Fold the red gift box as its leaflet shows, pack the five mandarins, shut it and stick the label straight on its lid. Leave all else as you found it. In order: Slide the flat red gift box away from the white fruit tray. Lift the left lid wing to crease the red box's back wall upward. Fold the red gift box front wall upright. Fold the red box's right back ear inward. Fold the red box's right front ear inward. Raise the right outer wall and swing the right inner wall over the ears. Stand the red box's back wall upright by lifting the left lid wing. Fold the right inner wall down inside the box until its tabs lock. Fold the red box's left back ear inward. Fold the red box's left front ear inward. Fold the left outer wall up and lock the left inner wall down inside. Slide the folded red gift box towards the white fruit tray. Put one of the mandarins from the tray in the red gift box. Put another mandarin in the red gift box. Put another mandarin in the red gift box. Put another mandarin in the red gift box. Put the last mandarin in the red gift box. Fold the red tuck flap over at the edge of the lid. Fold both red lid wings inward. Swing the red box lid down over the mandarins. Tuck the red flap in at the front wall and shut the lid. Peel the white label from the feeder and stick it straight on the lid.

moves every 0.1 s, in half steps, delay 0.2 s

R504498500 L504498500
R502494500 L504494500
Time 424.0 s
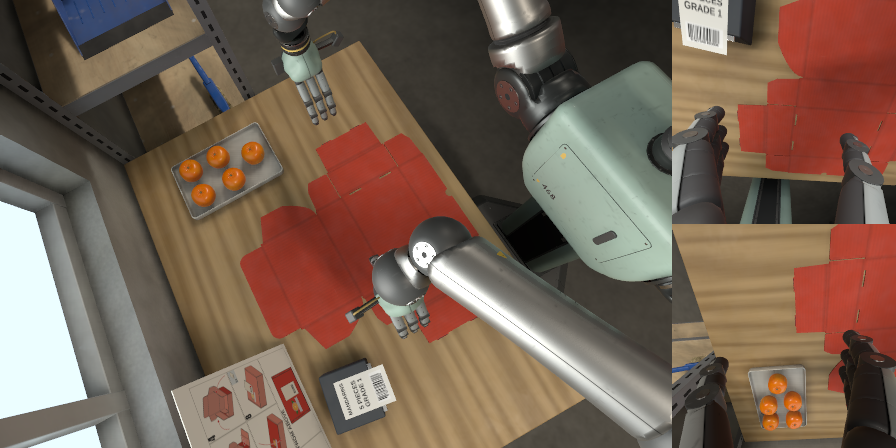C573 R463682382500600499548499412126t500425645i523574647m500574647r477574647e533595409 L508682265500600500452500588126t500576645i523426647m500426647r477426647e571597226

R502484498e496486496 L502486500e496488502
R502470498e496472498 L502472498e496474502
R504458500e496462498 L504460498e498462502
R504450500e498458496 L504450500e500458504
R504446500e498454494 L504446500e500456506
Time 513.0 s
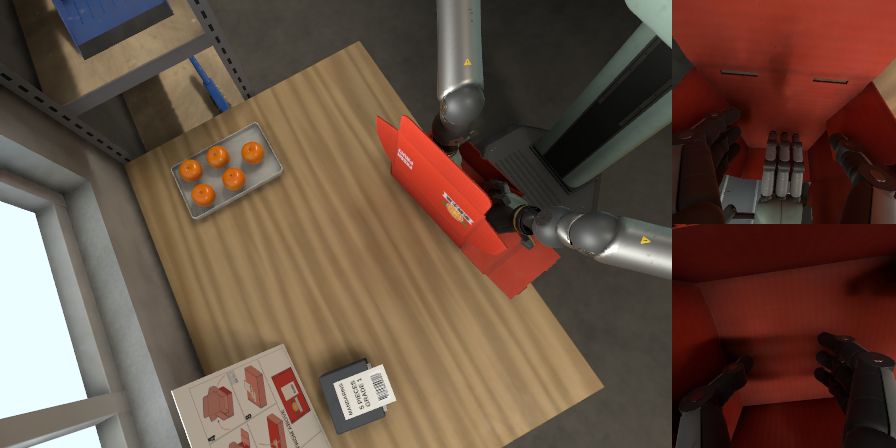C573 R539727346501600499558498419072t500455645i523546646m500545646r477543646e537619411 L561719320463582544422499437099t500560645i523443647m500443647r477442647e645625257

Ri500505501 Lt500497500i500501500m500501500
Ri500504500m500497500 Lt500501500i500499500
Lm500499500r500499500
Ri500503500m500497500 Lt500503500
Rm500497500 Li500499500m500498500
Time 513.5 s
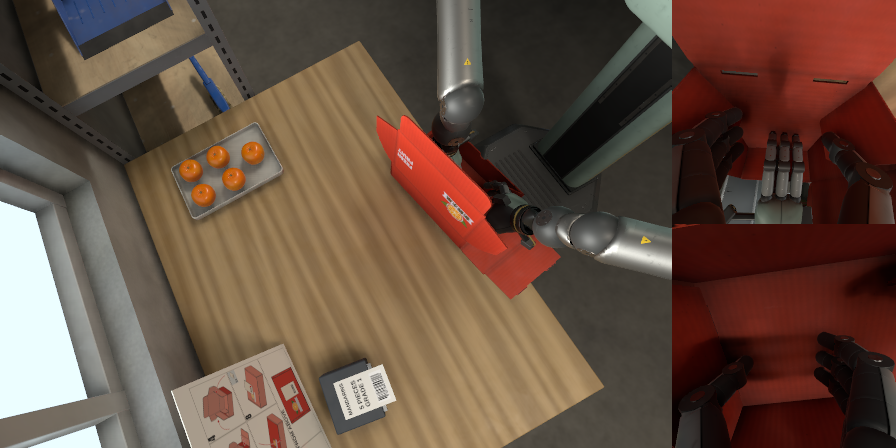C573 R539727346501600498558498419072t500455645i523546647m500544647r477543647e537619412 L561719320463582544422499437091t500554646i523445647m500445647r477445647e645625257

Ri500503501 Lt500503500i500499500
Rt500501500i500502501m500496500 L500498500r500498500
L507484495i500499500e506486497
Ri500501501e503516495 L516466488e518474492
Rm500497501 L531444474t500502499i500499500r500499499
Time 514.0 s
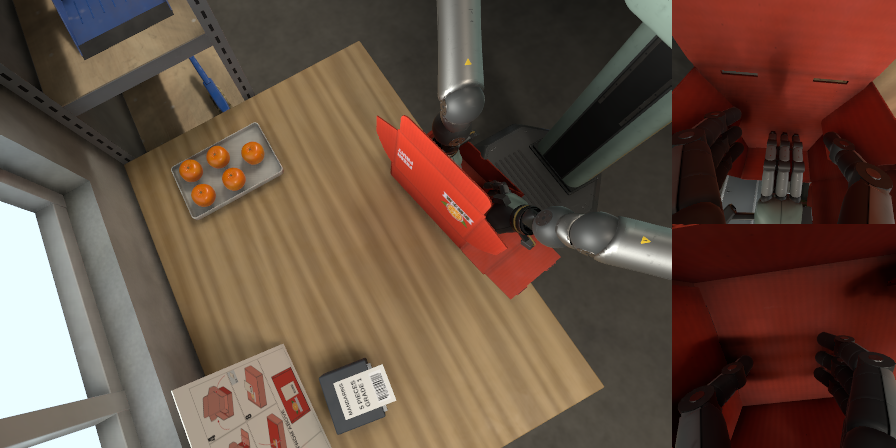C573 R539727346501600498558498419071t500455645i523545646m500544646r477543646e537619411 L561718320464582544422500437095t500556646i523444647m500443647r477444647e646624256

Ri500500501 L545430461501498498500
L561436447502494497500
Rr500501500 L574454441503488490500i500499500m500499500r500499500
Rt500502501i500499501 L582480438504472480500t500505501i500495501m500495501r500496501
L586504440507458472500t500512501i500490501m500490501r500489501
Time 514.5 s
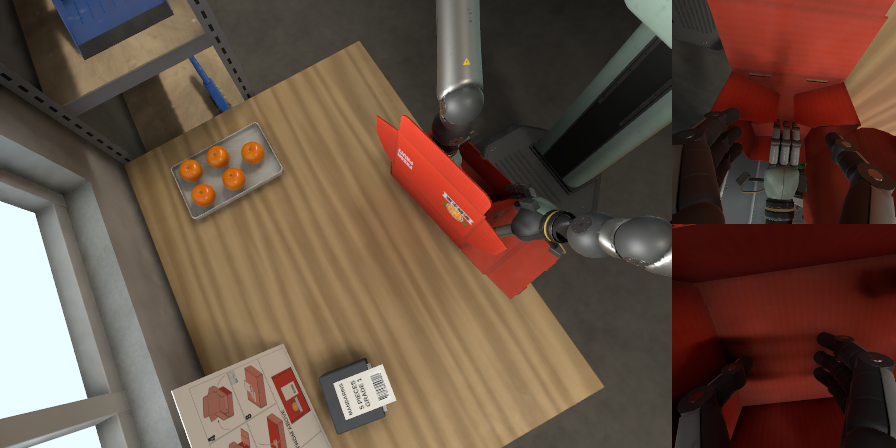C573 R539727346501600498558498419070t500455645i523545647m500542647r477542647e537620412 L573703310463582544425501434097t500558645i523443647m500443647r477443647e666615251

Ri500498501m500499501 L588520441509446464500t500516500i500487500m500486500r500485500e571500500
Rm500499500 L587526443510440457500i500490499r500488499e555500503
Rt500503500 L587530443510438457500t500508499i500493499m500493499e552504506
L588532444510438457500e549508507
Ri500497500m500500501 L588532444512436458500e547506506
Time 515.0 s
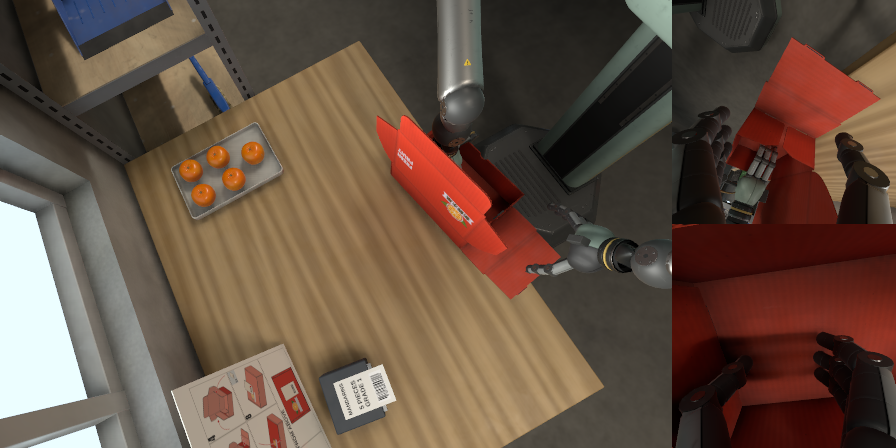C573 R540727345501600499558498419070t500454645i523545647m500542647r477543647e537620412 L597706293472589535466525409126t500573645i523429647m500428647r477427647e686616252

Rt500503500 L585534449512436461500i500499500m500499500
L578538463517438473500
Ri500496501 L570546482521438487500
Rt500504500r500499501 L564556501524434502500
Ri500495501m500501501r500499501 L554560518525436516500
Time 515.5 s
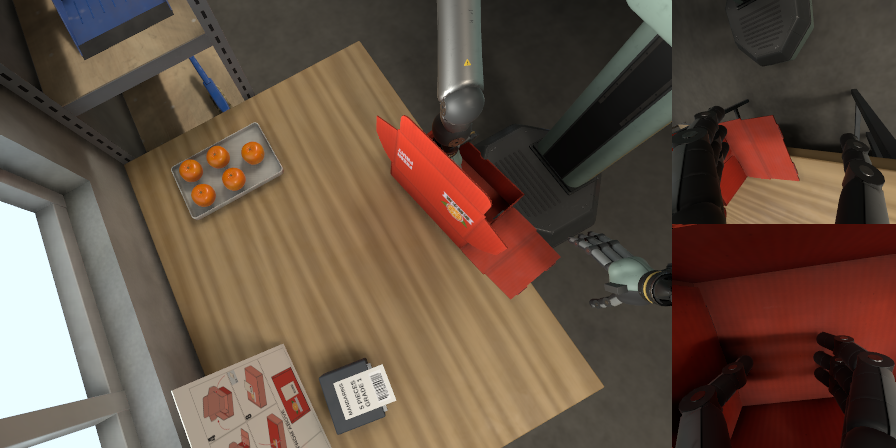C573 R539727345501600499558498419070t500455645i523545647m500542647r477543646e537620412 L620716280480592535532540414126t500576645i523426646m500426647r477427646e703619256

Rr500499500 L548560524526438524500
Ri500495500m500502500 L544554524524442523500
L532538520516456516500
Ri500494500 L522526514509470512500
Rm500502500 L510512508505484507500e501496498
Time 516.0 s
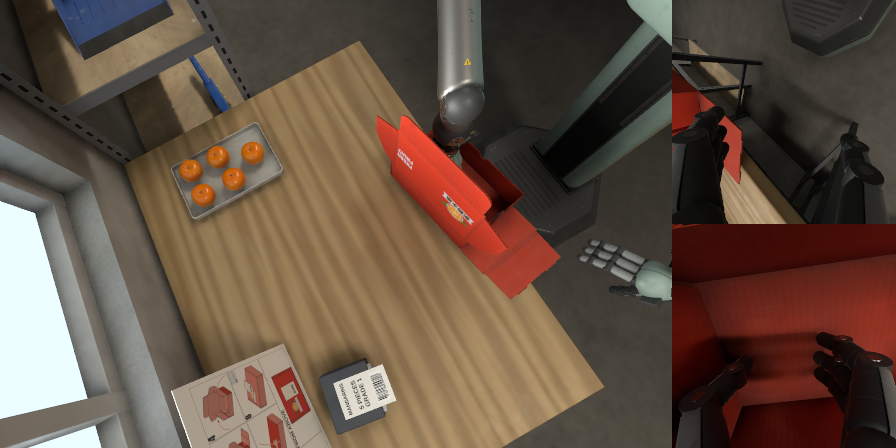C573 R540727345501600498558498419069t500455645i523545647m500542647r477543647e537620412 L633731284448578535564563456126t500576645i523426647m500426647r477426646e723620265

Rt500504500
Ri500493500m500503500
hold
Rm500503501r500500501
Ri500492501 L499500502
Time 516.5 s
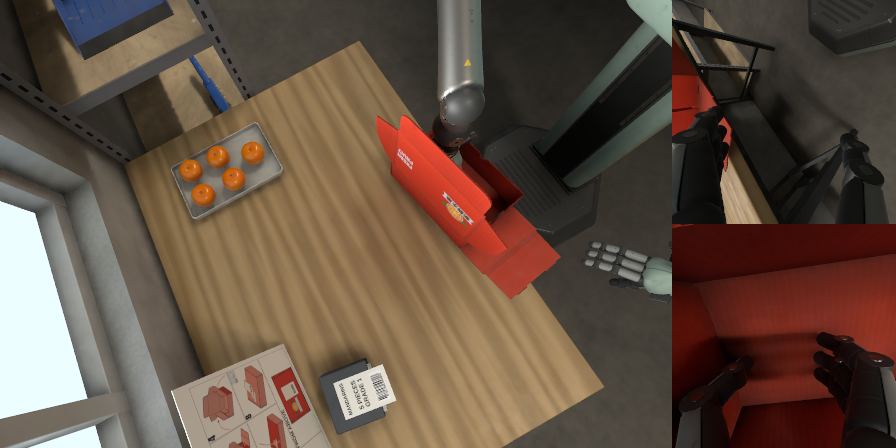C573 R539727345501600499558499419069t500455645i523545646m500542646r477543646e537620411 L635734285441574532565567465126t500576645i523426647m500426647r477426646e723619265

Rm500503501 L497506501
L496516500501500503500
R499518506m500504501 L489532499
Ri500492500 L485550498502502505500
L475552504503502506500e438536472
R499520506i500491500m500504500 L467540514503500504500e451536482
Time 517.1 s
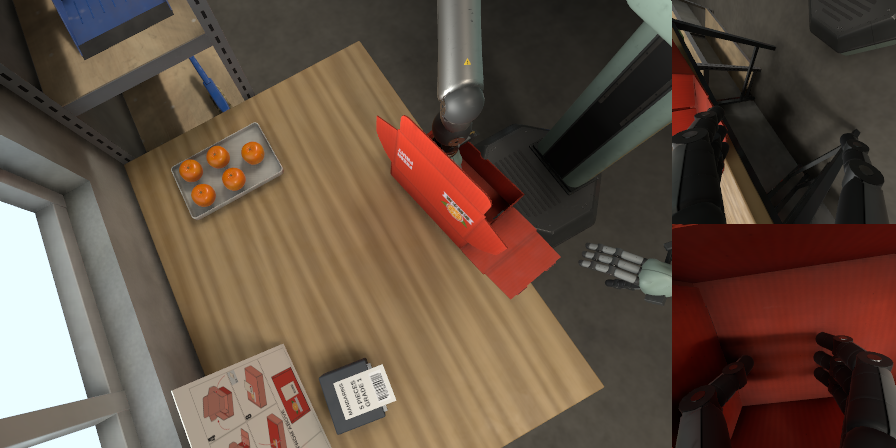C573 R539727345501600498558498419069t500455645i523544647m500542647r477543647e537620412 L633739285440573533564569465126t500576645i523426647m500426647r477426646e715623261

Rr500501500 L460522523e463532489
L456504530500502500500
Rm500504500 L458484527498506499500t500496500i500504500m500504500r500504500
L466466516497512496500t500495500i500505500m500505500r500505500
L475452504496520495500t500495500i500505500r500505500
